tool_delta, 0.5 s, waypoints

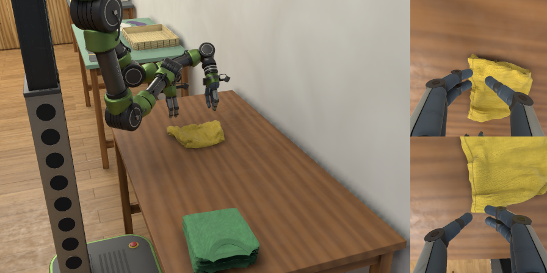R -164 776 1873, 4 100 5, 32 3 -95, 21, tips 0 -20 146, 12 19 147, -12 19 146. L 15 774 1937, 1 100 -3, 31 -3 -95, 22, tips 0 20 145, 12 -19 147, -12 -19 146. Base. Camera 876, -1 43 90, 100 3 0

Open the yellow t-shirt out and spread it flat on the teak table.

R525505531482502501487t500502500i500498500m500498500 L481497530487497500482t500494498i500505499m500506499 B500500500
